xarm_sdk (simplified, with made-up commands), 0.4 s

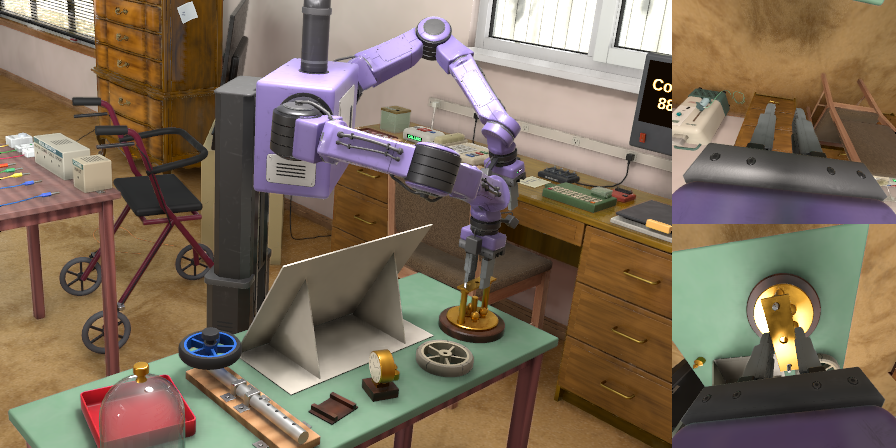R 469 -34 125, 0 0 -100, 82 -57 0, 32. L 528 244 232, 20 23 -95, -76 64 0, 26. Base. Camera 408 -1773 884, -15 92 -35, 98 18 6
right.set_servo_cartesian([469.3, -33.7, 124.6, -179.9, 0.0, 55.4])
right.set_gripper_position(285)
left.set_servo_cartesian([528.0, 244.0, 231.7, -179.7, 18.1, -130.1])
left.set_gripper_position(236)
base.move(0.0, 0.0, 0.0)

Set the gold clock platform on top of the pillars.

right.set_servo_cartesian([469.3, -33.1, 126.2, -179.9, 0.1, 55.4])
right.set_gripper_position(421)
left.set_servo_cartesian([511.2, 234.1, 223.9, -179.8, 17.2, -125.4])
left.set_gripper_position(281)
